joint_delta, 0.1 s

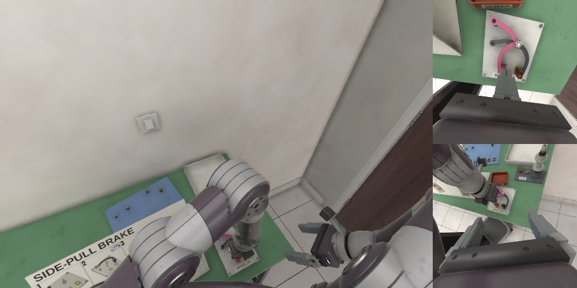R joints 53 10 27 138 65 43 13, 266 -234 256, 36 55 -75, 79 -61 -8, 94. L joints -52 56 4 114 127 -6 131, 298 -80 77, 9 3 -100, 44 -90 1, 0. Torso joints 807. Base. Camera 24 -2 887, 72 1 -70, 1 -100 0

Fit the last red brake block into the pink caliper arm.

R500501501499501500499500 L496483532481457478545505 B500500500
